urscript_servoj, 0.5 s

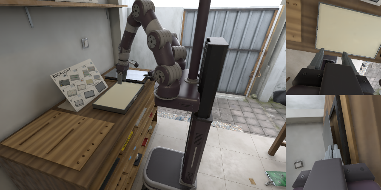R joints 57 62 36 96 -30 -85 74, 390 -499 46, 86 -42 -30, -33 1 -94, 7. L joints -31 24 7 115 -11 27 40, 404 4 209, 17 0 -99, 0 -100 0, 60. Torso joints 765. Base. Camera -40 866 637, 28 -82 -50, -95 -31 -1
servoj([1.0027, 1.0852, 0.6360, 1.6807, -0.5231, -1.4920, 1.2963]) # right
rq_move(236) # right
servoj([-0.5402, 0.4125, 0.1164, 2.0090, -0.1895, 0.4650, 0.7025]) # left
rq_move(93) # left
set_torso([0.765])
set_base([0.000, 0.000, 0.0000])

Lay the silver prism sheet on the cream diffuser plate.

servoj([0.9887, 0.8718, 0.6352, 1.8508, -0.5179, -1.4759, 1.3352]) # right
rq_move(255) # right
servoj([-0.5403, 0.4131, 0.1162, 2.0081, -0.1895, 0.4660, 0.7025]) # left
